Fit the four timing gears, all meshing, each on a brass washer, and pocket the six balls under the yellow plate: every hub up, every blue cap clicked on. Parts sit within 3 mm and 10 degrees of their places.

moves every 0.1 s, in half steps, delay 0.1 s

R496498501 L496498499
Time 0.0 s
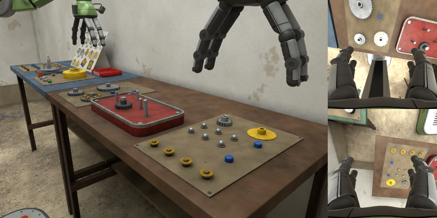C520 R531522340500600500426500567126t518426647i518574647m482574647r482426647e461471371 L425521497500600500574500433126t518574647i518426647m482426647r482574647e355486479

B500497499
R496496501 B500491497
B500482493
B500472489
L503500495 B501463486
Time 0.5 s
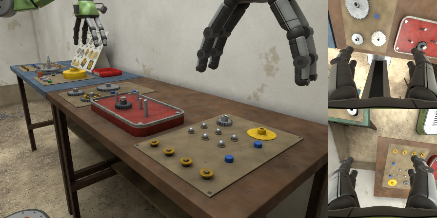C520 R533521336500600500427500568126t518426647i518574647m482574647r482426647e464470368 L429521493500600499573499432126t518574647i518426647m482426647r482574647e358486476

B501457484
B500452482
B500448481
B500446480
B500447480
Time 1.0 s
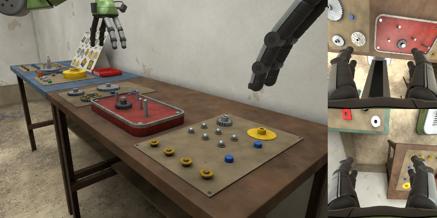C520 R546522307500600500431500572126t518426647i518574647m482574647r482426647e477470345 L452521471500600500569500428126t518574647i518426647m482426647r482574647e378486460

B500449481
B500452482
B500457484
B500464486
B500473490
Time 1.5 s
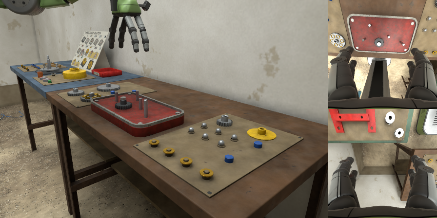C520 R557522277500600500436499577126t518426647i518574647m482574647r482426647e490471319 L473521446500600500564500423126t518574647i518426647m482426647r482574647e399486440

B500482493
B500491497
hold
hold
hold
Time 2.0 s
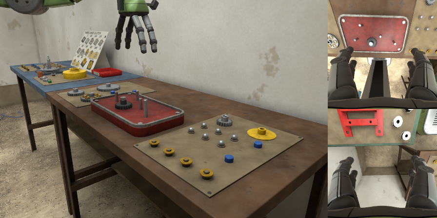C520 R559522269500600500437500578126t518426647i518574647m482574647r482426647e494471310 L478521440500600500563500422126t518574647i518426647m482426647r482574647e406486433

hold
hold
hold
hold
hold
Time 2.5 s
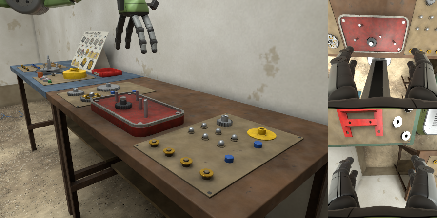C520 R559522269500600500437500578126t518426647i518574647m482574647r482426647e494471310 L478521440500600500563500422126t518574647i518426647m482426647r482574647e406486433

hold
E505500
E526502
E558505
E592508
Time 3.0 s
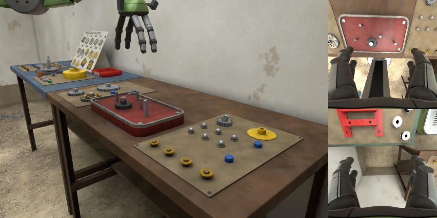C520 R559522269500600500437500578126t518426647i518574647m482574647r482426647e494471310 L478521440500600500563500422126t518574647i518426647m482426647r482574647e406486433

E615510
E620511
E607510
E576507
hold
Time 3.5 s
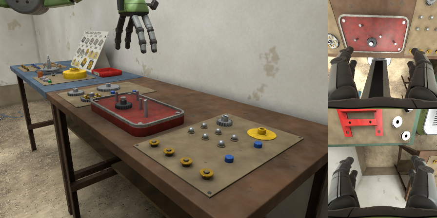C520 R559522269500600500437500578126t518426647i518574647m482574647r482426647e494471310 L478521440500600500563500422126t518574647i518426647m482426647r482574647e406486433

hold
hold
hold
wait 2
R493498504 L496500504500498500500t500499500i500501500m500501500r500499500
R486504520t500506500i500494500m500494500r500506500 L490506518500490500500t500494500i500506500m500506500r500494500
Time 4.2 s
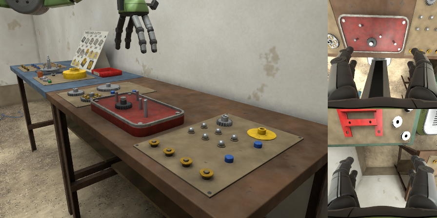C520 R559522269500600500437500578126t518426647i518574647m482574647r482426647e494471310 L478521440500600500563500422126t518574647i518426647m482426647r482574647e406486433

R475512543t500512500i500489500m500489500r500511500 L479514539500478500500t500488500i500512500m500512500r500488500
R460524574t500511500i500489500m500489500r500511500 L468526567500452500500t500489500i500511500m500511500r500488500
R449530597t500509499i500490499m500490499r500511499 L459534590500426500500t500491500i500511500m500511500r500489500
R443538611t500506500i500489500m500489500r500511500 L454540602500412500500t500494500i500511500m500511500r500489500
R443540616t500505500i500489500m500489500r500511500 L453542607501406499500t500495500i500511500m500511500r500489500
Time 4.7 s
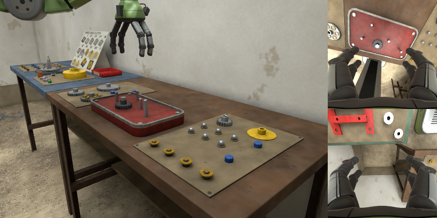C520 R552526282501600500437501578106t518439647i518561647m482561647r482440647e487487319 L473526453500600499584500446105t518561647i518440647m482440647r482560647e402491437

R440540616t500505500i500488500m500488500r500512500 L453542607503406500500t500495500i500511500m500511500r500489500
R440540616t500507500i500489500m500489500r500511500 L454542605501404501500t500493500i500511500m500511500r500489500
R441540615t500508500i500489500m500489500r500511500 L454540605500404500500t500492500i500511500m500511500r500489500
R441540615t500508500i500488500m500488500r500512500e427528562 L453542607501406499500t500491500i500511500m500511500r500488500
R441542615t500509500i500488500m500488500r500512500e423520558 L453542607503406500500t500491500i500512500m500512500r500488500
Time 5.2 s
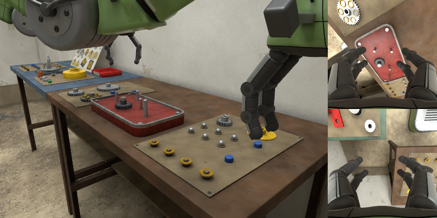C520 R536537315501600499437501578075t518451647i518542647m482542647r482458647e466504340 L460538483500600499593500536075t518549647i518458647m482458647r482542647e398505448

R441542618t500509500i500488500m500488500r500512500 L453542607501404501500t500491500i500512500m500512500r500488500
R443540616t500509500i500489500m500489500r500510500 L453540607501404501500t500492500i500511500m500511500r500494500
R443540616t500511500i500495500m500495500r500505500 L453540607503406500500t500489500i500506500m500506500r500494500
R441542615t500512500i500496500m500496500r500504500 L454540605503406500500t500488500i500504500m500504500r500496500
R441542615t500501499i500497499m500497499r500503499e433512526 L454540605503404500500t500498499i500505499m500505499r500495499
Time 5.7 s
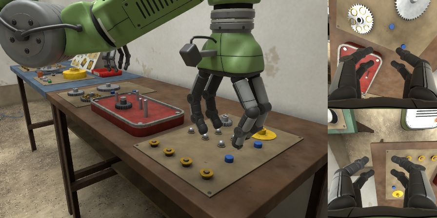C520 R522548344500600499437501578046t518466647i518528647m482528647r482472647e448512351 L449550511500600499534501594046t518534647i518473647m482473647r482529647e396509460

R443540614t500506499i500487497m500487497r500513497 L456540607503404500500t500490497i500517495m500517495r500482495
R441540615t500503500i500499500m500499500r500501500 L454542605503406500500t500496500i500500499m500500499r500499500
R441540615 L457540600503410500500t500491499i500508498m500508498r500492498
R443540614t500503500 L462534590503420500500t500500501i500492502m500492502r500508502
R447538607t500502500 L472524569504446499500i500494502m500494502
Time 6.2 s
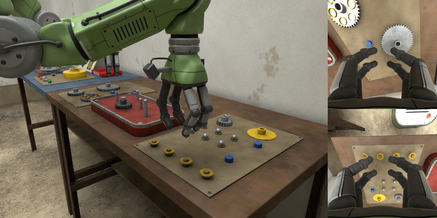C520 R507558374500600499437501578035t518472646i518524646m482524646r482476646e435515354 L437561538499600499454501589026t518524646i518481645m482482645r482519645e395503475

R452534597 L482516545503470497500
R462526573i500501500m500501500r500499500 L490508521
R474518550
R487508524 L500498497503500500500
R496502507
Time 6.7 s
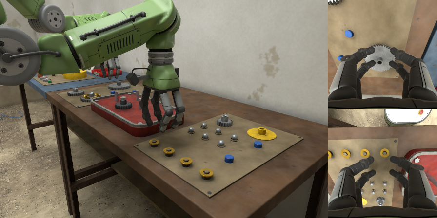C520 R498565393500600499437501578035t518474646i518525647m482525647r482475647e433518355 L434564546500600499437501578035t518525646i518475647m482475647r482525646e395500480

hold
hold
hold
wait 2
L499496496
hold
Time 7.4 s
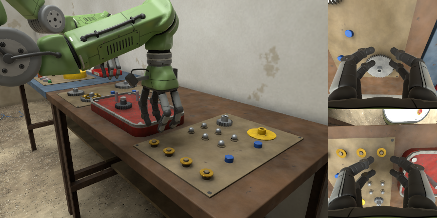C520 R498565394500600500437500578036t518474646i518526647m482526647r482474647e433518355 L434564546500600500437500577035t518525646i518475647m482475647r482526646e395500479

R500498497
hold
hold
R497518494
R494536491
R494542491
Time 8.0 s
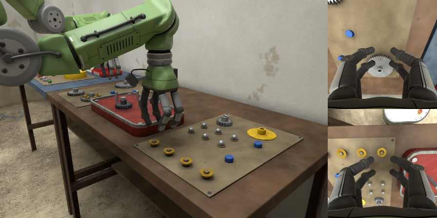C520 R497568393500600500437500578036t518474646i518526647m482526647r482474647e432518354 L434564546500600500437500577035t518525646i518475647m482475647r482526646e395500479

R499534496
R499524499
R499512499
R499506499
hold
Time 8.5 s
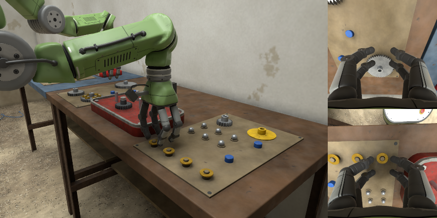C520 R497574393500600500437500578036t518474646i518526647m482526647r482474647e431519354 L434564546500600500437500577035t518525646i518475647m482475647r482526646e395500479

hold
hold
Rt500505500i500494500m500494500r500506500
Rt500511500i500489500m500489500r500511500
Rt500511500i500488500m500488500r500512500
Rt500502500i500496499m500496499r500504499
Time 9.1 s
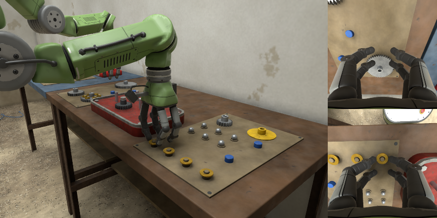C520 R497575393500600500437500578021t518482647i518519647m482517647r482483647e431519354 L434564546500600500437500577035t518525646i518475647m482475647r482526646e395500479

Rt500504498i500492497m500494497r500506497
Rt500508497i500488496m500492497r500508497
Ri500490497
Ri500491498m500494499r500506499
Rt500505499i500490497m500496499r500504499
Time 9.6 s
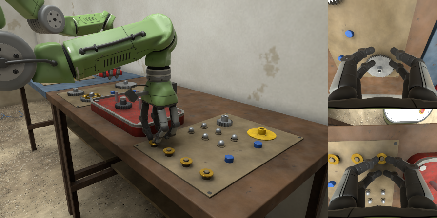C520 R497574393500600500437500578012t518486645i518514646m482508644r482492644e431519354 L434564546500600500437500577035t518525646i518475647m482475647r482526646e395500479

Rt500506498i500489496m500496498r500504498
Rt500507497i500488495m500495498r500505498
R500498497t500508497i500487495m500494498r500506498 L511498492
R500490497t500509496i500485494m500493497r500507497 L530500482
R499472499t500510496i500484493m500492496r500508496 L556502468
R499454499 L579502458
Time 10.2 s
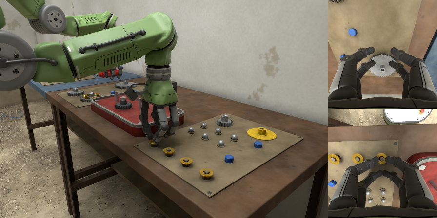C520 R497573393500600500437500578012t518486646i518514646m482506643r482494643e431519354 L438564544500600500437500577035t518525646i518475647m482475647r482526646e396500478

R493436510t500508497i500487495m500496498r500504498 L580502456
R482422531500498500500t500510496i500485493m500493497r500507497 L563500464
R471418559500496500500t500512495i500482492m500491495r500509495 L537500478
R455432585500492500500t500514494i500480490m500488494r500512494 L516498490
R446454605500492500500t500515493i500477489m500486493r500514493e521470533 Le501498501
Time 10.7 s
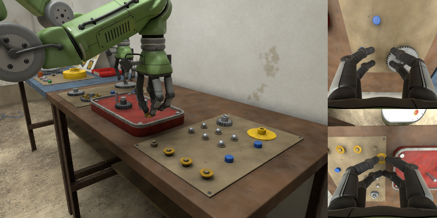C520 R493556401501600500436500577012t518486646i518514646m482506643r482494643e433516356 L454565536500600500437500577035t518525646i518475647m482475647r482526646e405497476

R440474613500490503500t500516492i500476488m500485492r500515492e522474543
R439488615500490503500t500517492i500475487m500484491r500516491e520484550
R438498618501490501500t500518492i500474487m500483491r500517491e517492558
R440506616503492500500e514496564
R438508618501492501500i500474486e513498571 Le501502501
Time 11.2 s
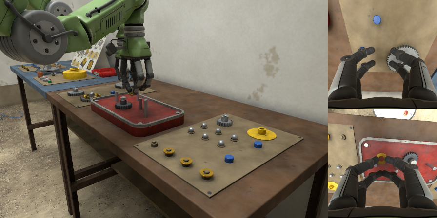C520 R477551434501600499429501570012t518486646i518514646m482505643r482495643e439511370 L454565536500600500437500577035t518525646i518475647m482475647r482526646e405498476

R437508616501490501500
R438508618504490501500
R441510612504490501500t500517492i500475487m500485492r500515492
R446512602503492500500
R456516581503494500500
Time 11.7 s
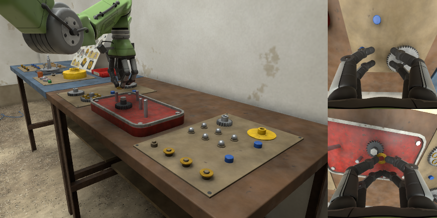C520 R463554460500600499424501565012t519486646i518514646m482505643r482495643e440509387 L454565536500600500437500577035t518525646i518475647m482475647r482526646e404498476

R469524555
R484522527504498501500
hold
R500502500t500514494i500480490m500489495r500511495
Rt500508497i500487495m500496499r500504499
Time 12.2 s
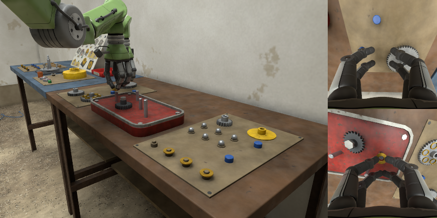C520 R458558471500600500422500563012t519486646i518514646m482505643r482495643e439506396 L454565536500600500437500577035t518525646i518475647m482475647r482526646e404498476

Rt500506498i500490496m500499500r500501500
Rm500498499r500502499
Rr500502499
Ri500491496m500498499
hold
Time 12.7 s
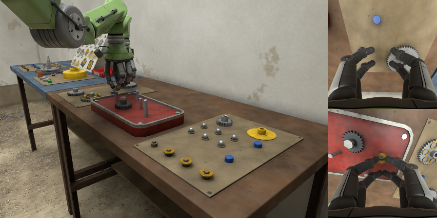C520 R458559471500600500422500563012t519485646i518513646m482507644r482493644e439506396 L454565536500600500437500577035t518525646i518475647m482475647r482526646e405498476

Rr500502499
hold
Rt500506497
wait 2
R499502496
R497504497t500508497i500490496m500497498r500503498
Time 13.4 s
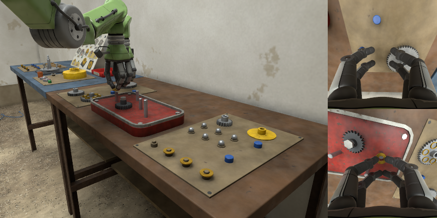C520 R458559471500600500422500563012t519485646i518513646m482507644r482493644e439506396 L454565536500600500437500577035t518525646i518475647m482475647r482526646e405498476

R497508497m500496498r500504498
R499510499
R500514497i500489496
R500516497i500489495
R500522497
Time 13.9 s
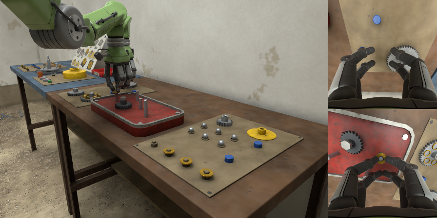C520 R458562471500600500422500563012t519485646i518513646m482506643r482494643e439507396 L454565536500600500437500577035t518525646i518475647m482475647r482526646e405498476

R500528497
R500532497
R500530497
R500520497t500509496i500487495m500494498r500506498
R499512496i500489495m500496498r500504498
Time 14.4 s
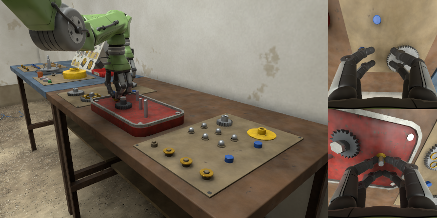C520 R458568471500600500422500563012t519485646i518513646m482506643r482494643e439508396 L454565536500600500437500577035t518525646i518475647m482475647r482526646e405498476

hold
Rt500508497
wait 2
Rt500507497i500490496m500497499r500503499
Rt500502499i500497498m500504501r500496501
Rt500495500i500506500m500513503r500488503
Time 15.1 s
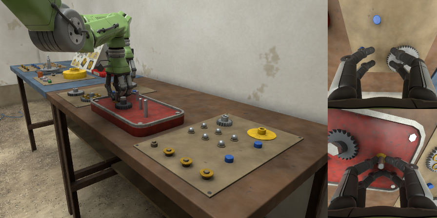C520 R458570471500600500422500563012t519485646i518513646m482506643r482494643e439508396 L454565536500600500437500577035t518525646i518475647m482475647r482526646e405498476

Rt500493501i500509501m500515503r500485503
Rt500493501i500509502
Rt500495501i500505501
Rt500499500
hold
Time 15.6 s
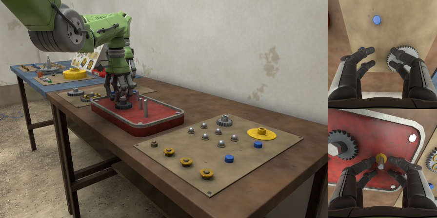C520 R458570471500600500422500563028t519477647i518522647m482522646r482478646e439508395 L454565536500600500437500577035t518525646i518475647m482475647r482526646e405498476

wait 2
R500486497
R500466497
R506444489t500496500i500504500m500504500r500496500
R515428472
R529428444500502500500t500497500
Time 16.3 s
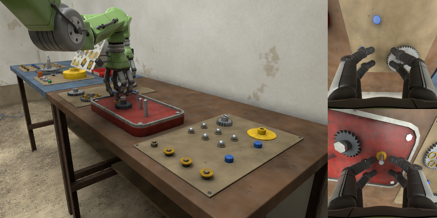C520 R458564470500600500422500563029t519477647i518522647m482522646r482478646e439508395 L454565536500600500437500577035t518525646i518475647m482475647r482526646e405498476

R544440416497506500500 L500496494
R554458398497508500500
R559474391497508500500
R560486387497508500500
R561492385497508500500 L499498499
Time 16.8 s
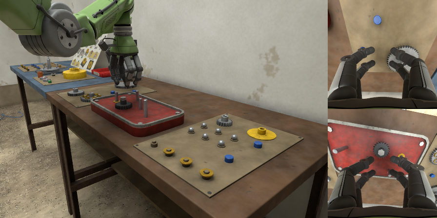C520 R469551450500600501425499567035t519474647i518526647m482526646r482474646e440510381 L454565536500600500437500577035t518525646i518475647m482475647r482526646e405498476

R561496385497508500500
R561500385497508500500
R561502385497508500500e490492446
R561504385497508500500e487488452 Le503488503
R561508385499508499500
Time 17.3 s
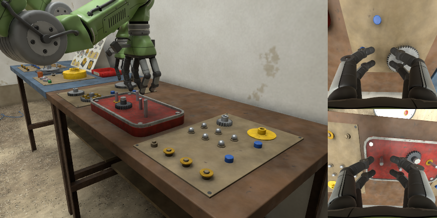C520 R486549419500600501431499572035t519474647i518526647m482526646r482474646e438510362 L454565536500600500437500577035t518525646i518475647m482475647r482526646e405496476

R559514385499508499500
R559520388499508499500
R557532389496508499500
R553546402496506499500
R542560420497504500500
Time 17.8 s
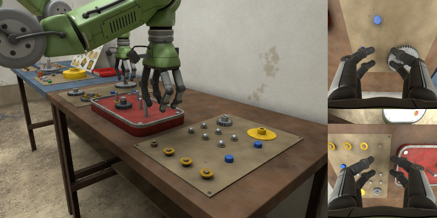C520 R502555391500600501436499577035t519474647i518526647m482526646r482474646e435512356 L454565536500600500437500577035t518525646i518475647m482475647r482526646e405497476

R529564444499504499500
R515556469
R504538487
hold
R499504496
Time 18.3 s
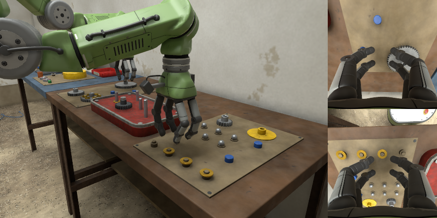C520 R507567381499600500437499578035t519474647i518526647m482526646r482474646e435515355 L454565536500600500437500577035t518525646i518475647m482475647r482526646e405497476

hold
hold
R499498499
hold
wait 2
R499514501
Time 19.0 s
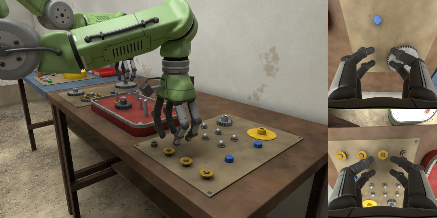C520 R507568381500600500437500578035t519474647i518526647m482526646r482474646e435515354 L454565536500600500437500577035t518525646i518475647m482475647r482526646e405497476

R497526503
R499530501
R499524499
R499516499
R499508499
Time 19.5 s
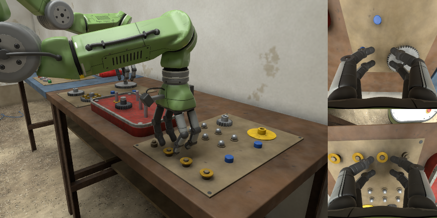C520 R507574381500600500437500578035t519474647i518526647m482526646r482474646e435516354 L454565536500600500437500577035t518525646i518475647m482475647r482526646e405497476

R499504499
hold
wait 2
Rt500506500i500494500m500495500r500505500
Rt500511500i500488500m500489500r500511500
Rt500512500i500488500m500489500r500511500
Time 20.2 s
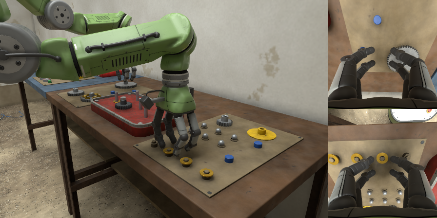C520 R507575381500600500437500578030t519477647i518523647m482523646r482477646e434516354 L454565536500600500437500577035t518525646i518475647m482475647r482526646e405497476

Rt500503499i500496499m500497499r500503499
Rt500504497i500492496m500495497r500505497
Rt500507497i500489496m500494498r500506498
Rt500508498i500489497m500493498r500507498
Rt500506499i500491498m500494499r500506499
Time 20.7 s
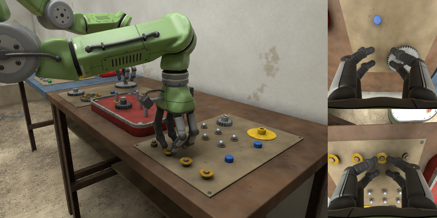C520 R507574382500600500437500578013t519485645i518515645m482513644r482486644e435516354 L454565536500600500437500577035t518525646i518475647m482475647r482526646e405497476

Rt500506499i500490497m500495499r500505499
Rt500507498i500489496m500495499r500505499
Rt500508497i500488495m500496498r500504498
R499498499t500509497i500486495m500495498r500505498
R499490499t500510496i500485494m500494497r500506497
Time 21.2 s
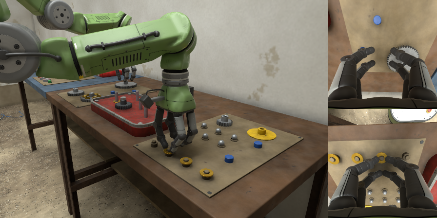C520 R507574382500600500437500578012t519486646i518514646m482506643r482493643e435516354 L454565536500600500437500577035t518525646i518475647m482475647r482526646e405497476

R499472499t500511495i500484493m500494497r500506497
R497454503i500483492m500492496r500507496
R491438520500492500500t500513494i500481491m500491496r500509496
R479426548500480500500t500514494i500480491
R469430577500464500500i500479490m500489495r500511495
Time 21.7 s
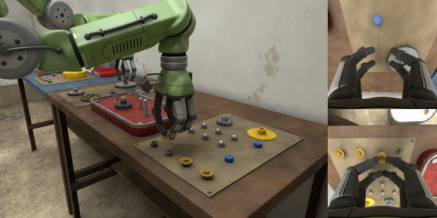C520 R506564384501600500435500576012t519486646i518514646m482506642r482494642e435515355 L454565536500600500437500577035t518525646i518475647m482475647r482526646e405497476

R463442600500450500500t500515493i500478489m500488494r500512494
R456460612500442503500t500516492i500476488m500487493r500513493
R453472618500438503500
R453480618501438501500t500518491i500475487m500486492r500514492
R454482619501438501500
